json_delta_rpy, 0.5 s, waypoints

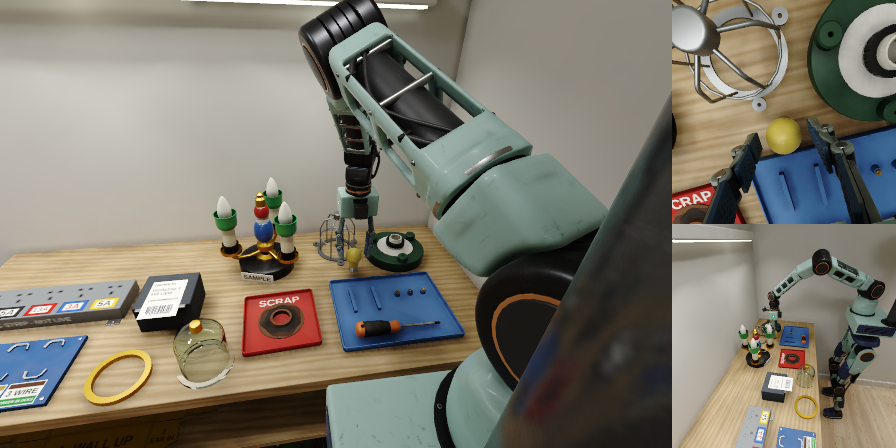R 609 27 72, 1 0 -100, 2 -100 0, 62. Base. Camera -87 187 580, 85 -13 -51, -14 -99 2

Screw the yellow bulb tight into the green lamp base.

{"arm": {"position": {"x": -0.2, "y": 0.2, "z": -11.4}, "rotation": {"roll": 0.0, "pitch": -0.1, "yaw": 0.0}}}
